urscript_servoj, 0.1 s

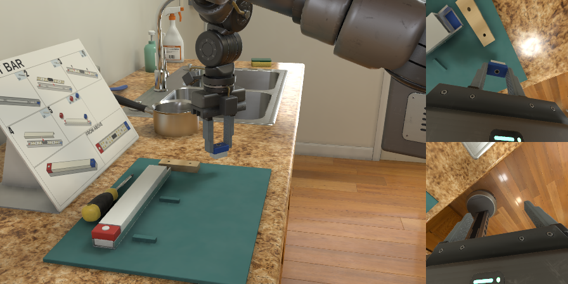R joints -20 137 38 119 -73 41 150, 408 -376 313, 0 0 -100, 0 -100 0, 110. L joints 108 11 -115 106 -64 11 -18, 483 93 78, 0 0 -100, -37 -93 0, 39. Torso joints 778. Camera -13 859 427, 52 -78 -35, -83 -55 0
servoj([-0.3553, 2.3859, 0.6602, 2.0766, -1.2666, 0.7136, 2.6105]) # right
rq_move(0) # right
servoj([1.8871, 0.1973, -2.0135, 1.8572, -1.1244, 0.1948, -0.3113]) # left
rq_move(165) # left
set_torso([0.778])

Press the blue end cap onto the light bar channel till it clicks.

servoj([-0.3532, 2.3847, 0.6590, 2.0762, -1.2681, 0.7144, 2.6080]) # right
servoj([1.9241, 0.2386, -2.1317, 1.7213, -1.0508, 0.2693, -0.8910]) # left
rq_move(189) # left
